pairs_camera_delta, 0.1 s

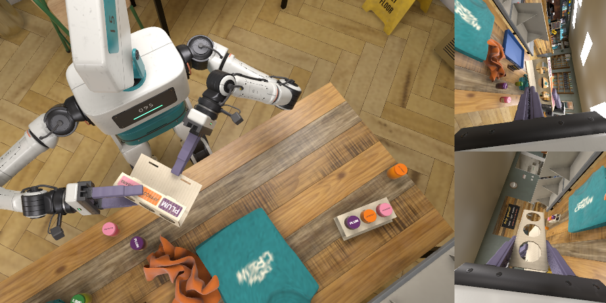R -223 113 882, 99 -7 10, -6 42 90, 72. L -133 50 913, -45 89 6, -16 -1 -99, 2. Base. Camera 1220, 0 -31 -95

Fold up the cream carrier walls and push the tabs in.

R: position x=+6 y=-11 z=+0 rotation rx=-8.0 ry=-4.6 rz=+0.5 grip=-9 | L: position x=-3 y=+3 z=+2 rotation rx=+0.3 ry=+0.3 rz=-0.2 grip=-2 | base forward=+0 left=+0 turn_left=+0.0
